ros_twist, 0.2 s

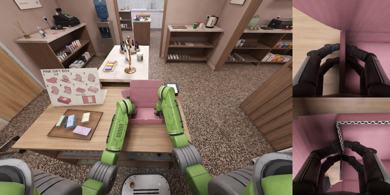R 530 -116 45, 18 0 -98, -1 100 0, 0, tips 18 -2 144, 18 12 145, -18 6 143, -18 -7 144. L 573 111 35, 56 0 -83, -1 -100 -1, 3, tips 18 11 145, 18 -8 144, -18 -8 143, -18 11 142. Base. Camera 112 -1 658, 69 -1 -73, -2 -100 0

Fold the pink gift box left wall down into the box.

right_twist: {linear: {x: 0.000, y: 0.000, z: 0.000}, angular: {x: 0.00, y: 0.00, z: 0.00}}
right_gripper: {position: 0.000}
right_thumb: {thumb_x: 0.000, thumb_y: 0.000, thumb_z: 0.000}
right_index: {index_x: 0.000, index_y: 0.000, index_z: 0.000}
right_middle: {middle_x: 0.000, middle_y: 0.000, middle_z: 0.000}
right_ring: {ring_x: 0.000, ring_y: 0.000, ring_z: 0.000}
left_twist: {linear: {x: -0.009, y: 0.001, z: 0.007}, angular: {x: 0.18, y: -0.57, z: -0.01}}
left_gripper: {position: 0.000}
left_thumb: {thumb_x: -0.001, thumb_y: 0.030, thumb_z: 0.021}
left_index: {index_x: 0.000, index_y: -0.041, index_z: 0.029}
left_middle: {middle_x: 0.000, middle_y: -0.043, middle_z: 0.029}
left_ring: {ring_x: 0.000, ring_y: 0.040, ring_z: 0.021}
cmd_vel: {linear: {x: 0.000, y: 0.000}, angular: {z: 0.00}}
